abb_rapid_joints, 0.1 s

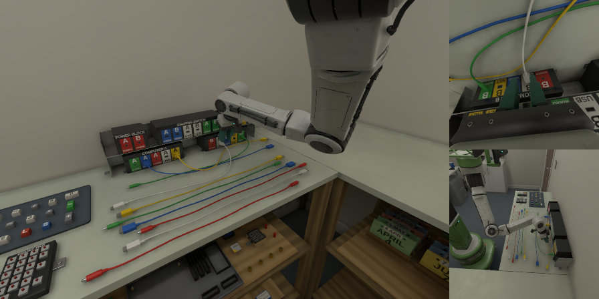R joints 70 42 -87 101 31 -78 28, 879 -168 68, 43 -2 -90, 4 100 0, 25. Torso joints 550. Base. Camera 167 245 419, 78 -44 -45, -51 -86 -3
MoveAbsJ [70.3,41.5,-86.8,101.3,30.7,-77.5,27.6], vmax, fine, tool0;
g_MoveTo 24.7;
Set_torso [549.9];
Set_base [0.0,0.0,0.0];

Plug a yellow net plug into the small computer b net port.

MoveAbsJ [73.5,39.5,-87.5,105.2,26.5,-82.2,34.9], vmax, fine, tool0;
Set_base [0.1,0.0,0.0];
